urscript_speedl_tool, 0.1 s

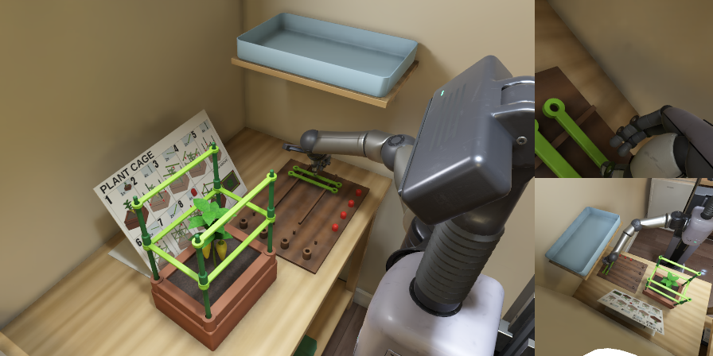R 178 846 1036, 0 100 0, 53 0 85, 16, tips 13 25 104, 20 53 105, 6 54 105, -8 33 55. Base. Camera 1657, 1 65 76, 100 -1 0

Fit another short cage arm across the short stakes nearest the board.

speedl(in_tool([0.002, 0.001, 0.051, 0.00, 0.00, 0.00]), a=5)
rq_move(206)
set_thumb([0.000, 0.000, 0.000])
set_index([0.000, 0.000, 0.000])
set_middle([0.000, 0.000, 0.000])
set_ring([0.000, 0.000, 0.000])
set_base([0.000, 0.000, 0.00])
